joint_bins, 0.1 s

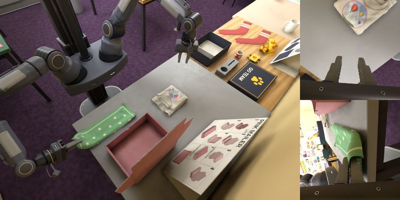R joints 69 65 50 73 -5 82 -29, 443 -335 48, 0 92 -39, 1 -39 -92, 3. L joints 4 27 -7 79 -18 72 -55, 508 343 213, 0 1 -100, -77 -64 0, 31. Torso joints 504. Base. Camera 867 -265 832, -39 39 -83, 68 73 2

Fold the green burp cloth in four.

127 118 128 138 126 119 131 0 128 128 128 128 128 128 128 73 128 128 128 128
